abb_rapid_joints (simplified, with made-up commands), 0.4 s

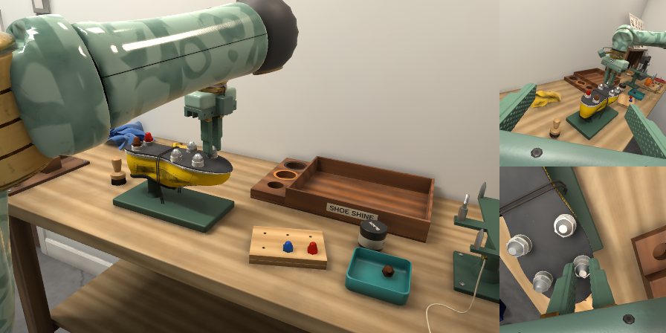R joints 112 13 -104 74 -108 98 -61, 581 -59 917, 1 -1 -100, 100 -1 1, 17. L joints -19 29 63 142 -83 75 -60, 349 337 1055, 75 -65 -7, -65 -76 -1, 110. Torso joints 238. Base. Camera -1 -551 1189, 76 52 -38, 57 -82 3
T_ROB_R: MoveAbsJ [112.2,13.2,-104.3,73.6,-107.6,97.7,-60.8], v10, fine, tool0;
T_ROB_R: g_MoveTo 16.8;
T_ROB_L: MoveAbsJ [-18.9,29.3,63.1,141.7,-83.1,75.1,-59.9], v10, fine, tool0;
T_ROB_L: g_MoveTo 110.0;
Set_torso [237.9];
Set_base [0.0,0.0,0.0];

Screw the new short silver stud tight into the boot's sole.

T_ROB_R: MoveAbsJ [110.1,14.0,-100.7,74.2,-112.2,100.3,-6.0], v40, fine, tool0;
T_ROB_R: g_MoveTo 0.0;
Set_base [-0.1,0.1,0.0];
